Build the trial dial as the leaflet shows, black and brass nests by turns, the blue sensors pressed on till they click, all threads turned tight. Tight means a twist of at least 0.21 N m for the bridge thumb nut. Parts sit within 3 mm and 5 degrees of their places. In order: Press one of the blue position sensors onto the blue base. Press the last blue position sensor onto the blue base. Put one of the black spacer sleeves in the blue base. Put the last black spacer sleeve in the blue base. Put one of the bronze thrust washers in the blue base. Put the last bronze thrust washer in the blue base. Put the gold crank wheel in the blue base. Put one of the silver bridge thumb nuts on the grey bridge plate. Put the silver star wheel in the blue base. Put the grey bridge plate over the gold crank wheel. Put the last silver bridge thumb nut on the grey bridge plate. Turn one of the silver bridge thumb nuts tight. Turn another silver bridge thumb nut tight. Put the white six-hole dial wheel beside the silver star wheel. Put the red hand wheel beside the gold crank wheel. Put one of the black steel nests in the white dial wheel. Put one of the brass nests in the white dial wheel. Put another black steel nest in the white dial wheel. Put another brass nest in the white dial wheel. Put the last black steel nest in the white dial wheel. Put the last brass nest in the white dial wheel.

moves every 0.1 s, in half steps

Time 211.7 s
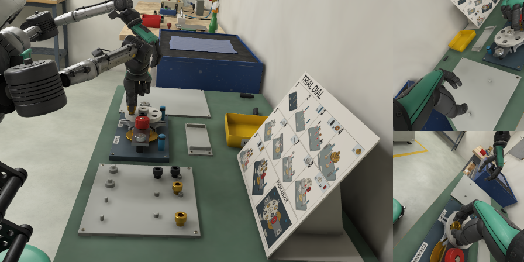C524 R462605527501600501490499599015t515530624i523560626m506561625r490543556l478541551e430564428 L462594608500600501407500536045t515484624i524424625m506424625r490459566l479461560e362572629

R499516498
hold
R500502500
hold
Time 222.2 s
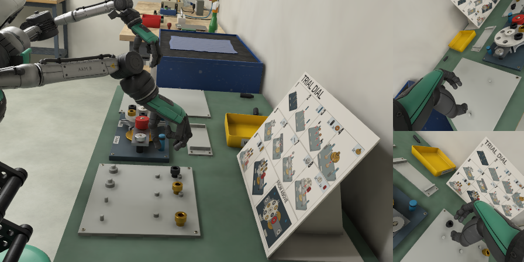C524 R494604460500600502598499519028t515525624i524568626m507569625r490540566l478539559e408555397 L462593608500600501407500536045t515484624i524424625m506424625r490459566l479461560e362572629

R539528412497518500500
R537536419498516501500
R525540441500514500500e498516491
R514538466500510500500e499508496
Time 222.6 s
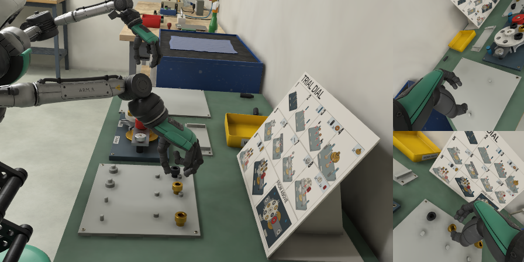C524 R500612445500600501600500508028t515525624i524568626m507569625r490540566l478539559e406560393 L462594608500600501407500536045t515484624i524424625m506424625r490459566l479461560e362572629

R504522486
hold
R500500500
hold
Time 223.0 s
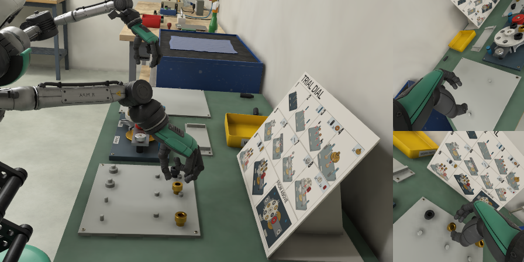C524 R501614444500600501600500507028t515525624i524568626m507569625r490540566l478539559e406560393 L462594608500600501407500536045t515484624i524424625m506424625r490459566l479461560e362572629

R500502500
R498514501
R498526501t500503500i500497500m500497500
R500528500t500505500i500494500m500495500
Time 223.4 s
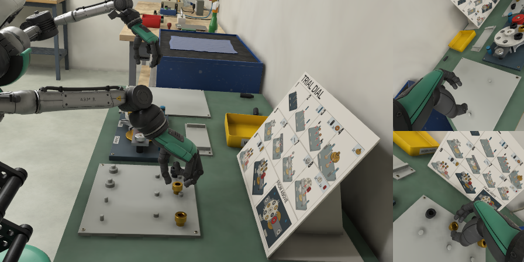C524 R500618444500600501600500507025t515527624i524567626m507567625r490540566l478539559e407561393 L462594608500600501407500536045t515484624i524424625m506424625r490459566l479461560e362572629

R500522500t500505500m500495500
R499512498499502498500t500505500i500494500m500495500
Rt500499500i500499500m500495500
R498500501500500500500t501505499i499497499m500498499
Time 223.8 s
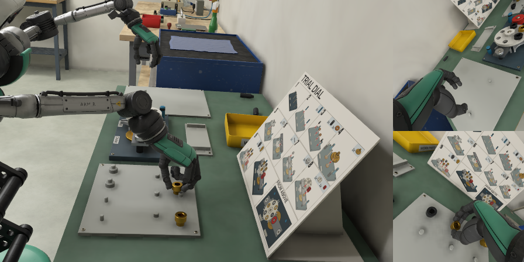C524 R501620444501600500600499506019t515528625i524562626m507562626r490540566l478539559e407562393 L462594608500600501407500536045t515484624i524424625m506424625r490459566l479461560e362572629

Rt502515495i498493497m499495497r500500497l501500498
R500500500t502524491i498489496m499492495
Rt502524491i498489496m499491496r500500497l501501497
Ri498488496m500490496r500500497
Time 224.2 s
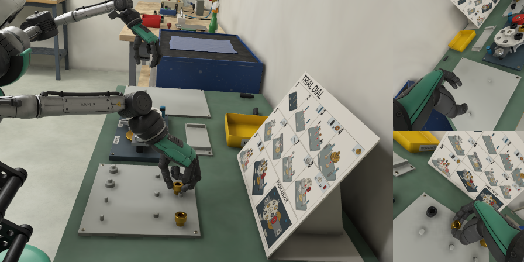C524 R501620444500600501600500507015t515532624i524562625m506562625r490540563l479540556e407562393 L462594608500600501407500536045t515484624i524424625m506424625r490459566l479461560e362572629

Rt502522492i498487496r500500497l501500498
R500498500r500500497l500500498
R500488500r500500497l500500498
R500474503
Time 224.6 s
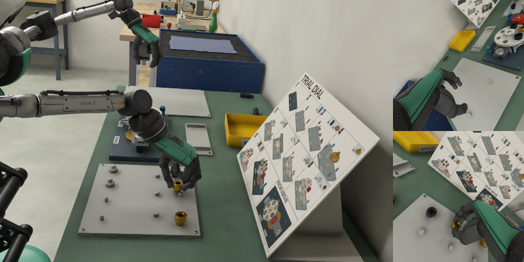C524 R501619444500600501600500507015t515532624i524562626m506562625r490540560l479540554e407562393 L462594608500600501407500536045t515484624i524424625m506424625r490459566l479461560e362572629

R494452512r500501497l500501498
R489434527e499472511
R483432552e502464519
R475444574r500501499l500501499e513466528
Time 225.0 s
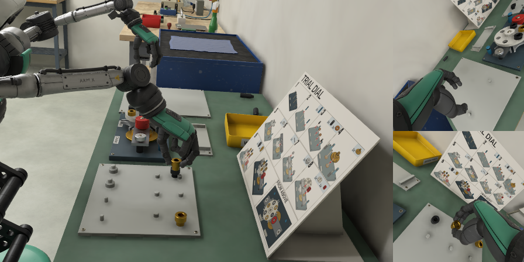C524 R498606452501600501600499506015t515532624i524562626m506562625r490541557l478541552e407557395 L462594608500600501407500536045t515484624i524424625m506424625r490459566l479461560e362572629

R471456588e518466535
R467468593e520466540
R467476596r499502499e521468545
R467484596e522470549
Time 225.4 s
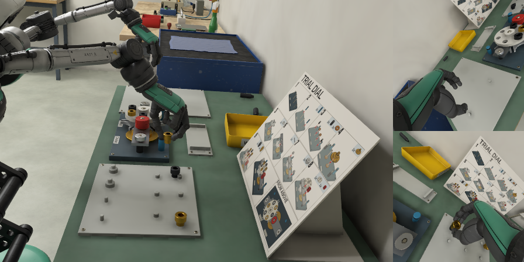C524 R491600472500600500600500506015t515532624i524562626m506562625r490543556l478542551e411550403 L462594608500600501407500536045t515484624i524424625m506424625r490459566l479461560e362572629

R468486598
R466486597
R466492597
R467494596e520476566
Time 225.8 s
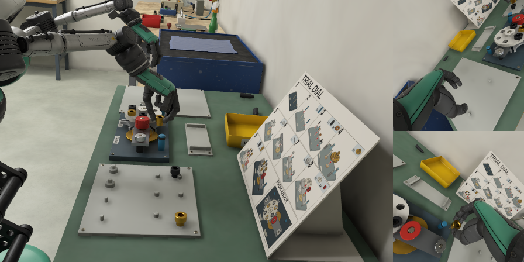C524 R484598493500600500600500506015t515532624i524562626m506562625r490543556l478542551e416545416 L462593608500600501407500536045t515484624i524424625m506424625r490459566l479461560e362572629

R468496598e517476571
R466496597t501522492e515480573
R466498597e515486575
R466498597e512488578
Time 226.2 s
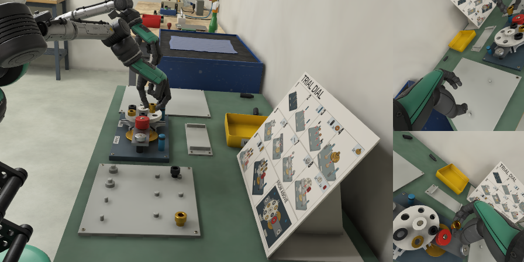C524 R478597514500600500600500506015t514532624i524562625m506562625r490543556l478542551e420540431 L462593608500600501407500536045t515484624i524424625m506424625r490459566l479461560e362572629

R467498596e509494581
R467500596e504496581
R469510595e503502583
R471518588
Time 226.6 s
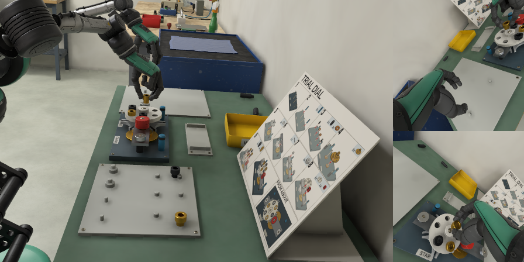C524 R472598533500600500600500506015t514532624i524562625m506562625r490543556l478542551e421540449 L462593608500600501407500536045t515484624i524424625m506424625r490459566l479461560e362572629

R478532559
R488538530
R498526510
R498508501
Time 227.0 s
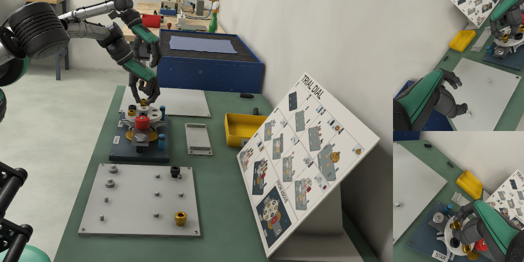C524 R469605542500600500600500506015t514532624i524562625m506562625r490543556l478542551e422543458 L462594608500600501407500536045t515484624i524424625m506424625r490459566l479461560e362572629

hold
hold
hold
hold
R501502502497500500500
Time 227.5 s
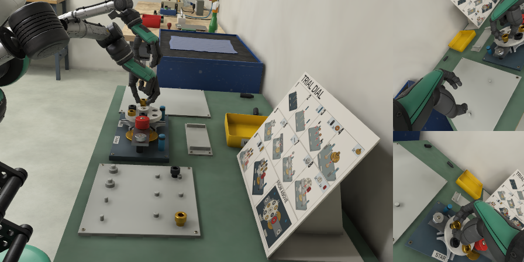C524 R469605541501600500600499506015t514532624i524562625m506562625r490543556l478542551e422543457 L462594608500600501407500536045t515484624i524424625m506424625r490459566l479461560e362572629

R503506503496500498500
R501512504
R500514500
R499510498
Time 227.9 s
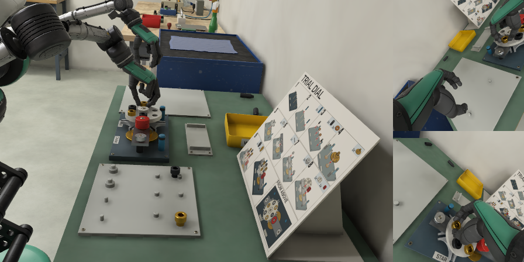C524 R469607542501600499600499506015t514532624i524562625m506562625r490543556l478542551e423544459 L462594608500600501407500536045t515484624i524424625m506424625r490459566l479461560e362572629

hold
Rt503521492i498487495
hold
R500500500t502516495i498490497m499492497
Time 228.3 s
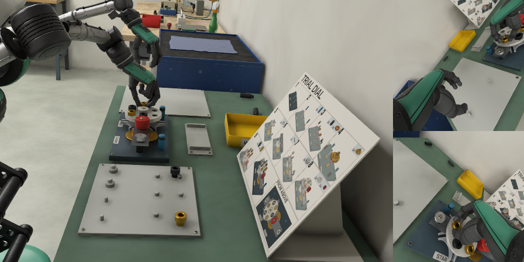C524 R469607542501600499600499506015t514531624i524561625m506562625r490543556l478542551e423544459 L462594608500600501407500536045t515484624i524424625m506424625r490459566l479461560e362572629

R503506500t501506498i499497499m500497499
R503510500t500499500i500501500m500501500
Ri500502500m500502500
Rt500499500i500502500m500502500
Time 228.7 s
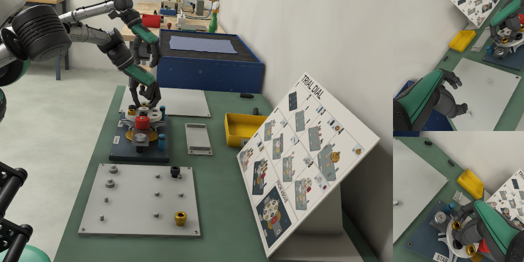C524 R470609542501600499600499506019t514529624i524563625m506564625r490543556l478542551e423544459 L462594608500600501407500536045t515484624i524424625m506424625r490459566l479461560e362572629

Rt500499500i500503500m500503500
R502498499t500497500i500504500m500504500
R504482492498498501500t500497500i500504500e495490494
R508468478500496500500t500496500i500505500m500503500e494484477
